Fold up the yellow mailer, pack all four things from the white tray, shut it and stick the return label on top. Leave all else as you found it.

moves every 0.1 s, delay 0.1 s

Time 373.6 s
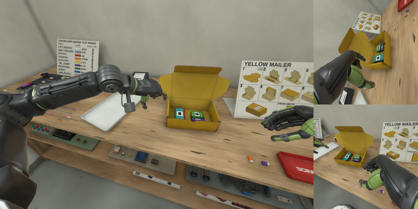C538 R583571308437577512519500598037t516521625i520572625m504572625r488573622l473575609e632555209 L496580353515593533412528462053t515500624i515407626m506457574r490460566l479461560e397557309 E516539

L492493488488489492500
L492494489488489492500
L492494489488489491500
L492495488487489491500
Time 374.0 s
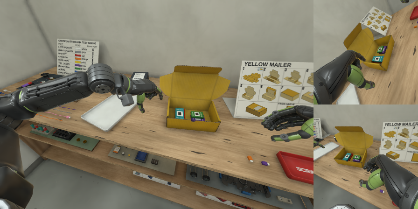C538 R583571308437577512519500598037t516521625i520572625m504572625r488573622l473575609e632555209 L493578348523595519424530442053t515500624i515407626m506457574r490460566l479461560e393557305 E516539

L491494488488489491500
L491494488488489492500
L492494487487489492500
L492494488488489491500
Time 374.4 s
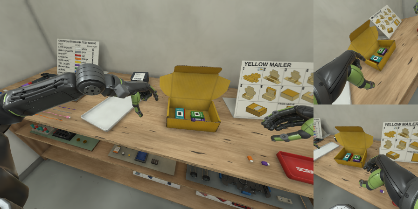C538 R583571308437577512519500598037t516521625i520572625m504572625r488573622l473575609e633555209 L490576342534594506440526425053t515500624i515407626m506457574r490460566l479461560e389557301 E516539

L492495488488489491500
L492494489488489491500
L491494492488488492500
L491495494487489492500
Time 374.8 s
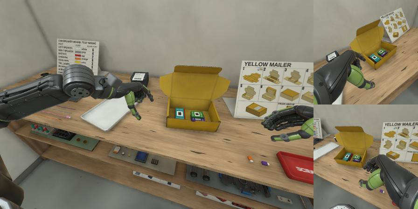C538 R583571308437577512519500598037t516521625i520572625m504572625r488573622l473575609e633555209 L487574336547588496458518411053t515500624i515407626m506457574r490460566l479461560e384556296 E516539

L491495495487489491500
L491496495488489491500
L491496495488489492500
L493496496491491494500
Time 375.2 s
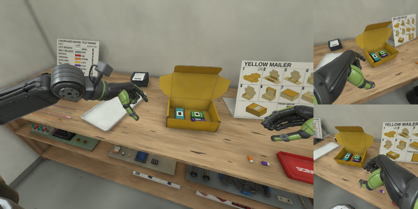C538 R583571308437577512519500598037t516521625i520572625m504572625r488573622l473575609e633555209 L484572333559580489475505403053t515500624i515407626m506457574r490460566l479461560e381556290 E516539

L496497498496496497500
L499499500
L500500501500500500500
hold
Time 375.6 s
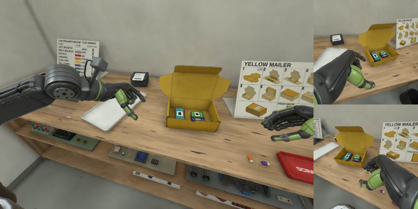C538 R583571308437577512519500598037t516521625i520572625m504572625r488573622l473575609e633555209 L482571333563576488481500402053t515500624i515407626m506457574r490460566l479461560e379556288 E516539

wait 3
R499499501
L501500500
R500500500
hold
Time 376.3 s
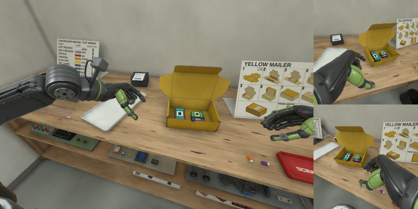C538 R583571308437577512519500598037t516521625i520572625m504572625r488573622l473575609e633555209 L483571333563577488481500402053t515500624i515407626m506457574r490460566l479461560e379556288 E516539

hold
L499499500 B501499501
B508495507
B520487516
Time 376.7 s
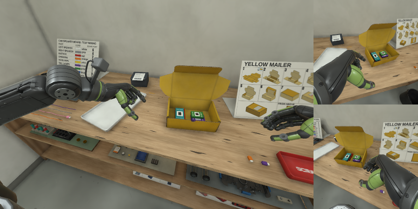C538 R583571308437577513519499598037t516521625i520572625m504572625r488573622l473575609e634555211 L483571333563576488481500402053t515500624i515407626m506457574r490460566l479461560e380556288 E516539

B530481523
B531481523
B522486517
hold
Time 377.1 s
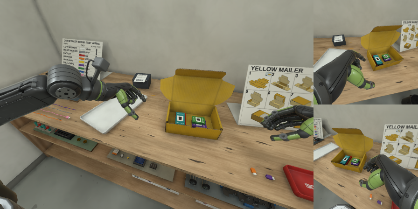C538 R583572309437577512519500598037t516521625i520572625m504572625r488573622l473575609e632555209 L483571333563577488481500402053t515500624i515407626m506457574r490460566l479461560e379556288 E516539

hold
hold
hold
hold
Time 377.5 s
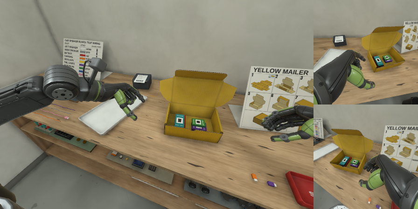C538 R583571308438577513519499598037t516521625i520572625m504572625r488573622l473575609e633555209 L482571333564576488481501402053t515500624i515407626m506457574r490460566l479461560e379556288 E516539

hold
hold
hold
hold
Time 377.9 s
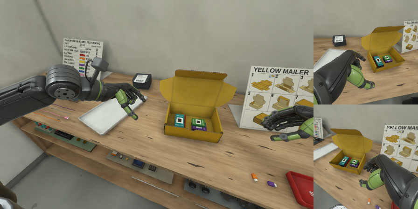C538 R583571308437577512519500598037t516521625i520572625m504572625r488573622l473575609e632555209 L483571333563577488481500402053t515500624i515407626m506457574r490460566l479461560e379556288 E516539

hold
hold
Lt500502500i501497500m500500507r500500502
Lt500506500i503493500m499492528r499500518l501502509
Lt500510499i504491499m498465546r498486543l500496531
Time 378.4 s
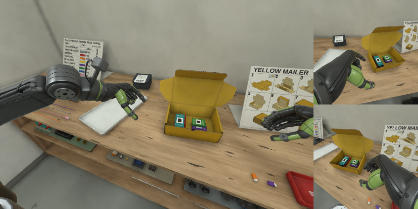C538 R583571308437577512519500598037t516521625i520572625m504572625r488573622l473575609e633555209 L483571333563577488481500402055t515501624i516405626m506457579r490460568l479461560e379556288 E516539

Lt500510498i504491498m498441541r496450552l496469547
Lm499447522r498435536l492438534
Lr500454513l491443513
Li501499500m500489500r501479499l497467497
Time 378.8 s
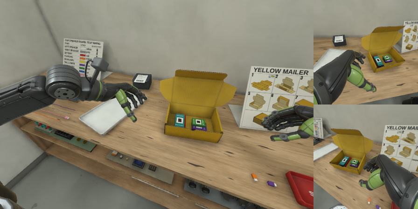C538 R583571308437577512519500598037t516521625i520572625m504572625r488573622l473575609e633555209 L483571333563576488481500402096t515511623i520395624m504405626r487419623l475433608e379556288 E516539

Lr500491498l501489496
Ll501494497
E499500
Ll500497498 E485500
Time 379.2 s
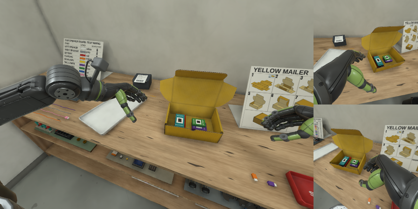C538 R583571308437577512519500598037t516521625i520572625m504572625r488573622l473575609e633555209 L483571333563577488481500402096t515512623i521394624m504394626r488395622l472399604e379556288 E516539

E460500
E436500
E430500
E446500
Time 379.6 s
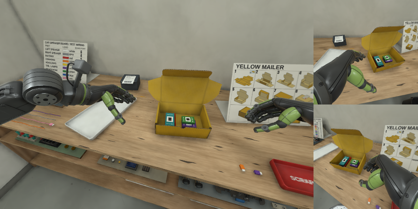C538 R568571322436577501501500600037t516521625i520572625m504572625r488573622l473575609e634555233 L464571328564577499499500400096t515512623i521394624m504394626r487394622l473398604e371556266 E506539

hold
hold
hold
hold
